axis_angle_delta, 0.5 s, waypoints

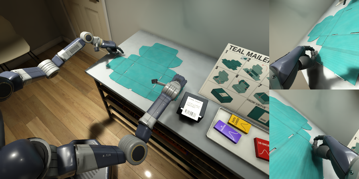R 782 -261 826, 34 6 -94, 92 16 34, 0, tips 33 78 95, 29 110 122, 6 40 64, -10 37 59, -22 37 55. L 726 235 834, 19 -9 -98, -88 43 -21, 0, tips 33 -78 94, 29 -110 122, 6 -40 64, -10 -38 59, -22 -37 55. Base. Camera 234 -447 1505, 42 42 -80, 68 -74 -3

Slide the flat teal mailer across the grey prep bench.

right position: 0.0 -0.2 -2.1; rotation: -0.44 0.62 0.65 0.4; thumb: 0.0 0.0 0.0; index: 0.0 0.1 0.0; middle: 0.0 0.0 0.0; ring: 0.0 0.0 0.1; little: 0.0 0.0 0.0
left position: -0.1 -0.2 -2.0; thumb: 0.0 0.0 0.0; middle: 0.0 0.0 0.0; ring: 0.0 0.0 0.0; little: 0.0 0.0 0.0
base: 0.0 0.0 0.0
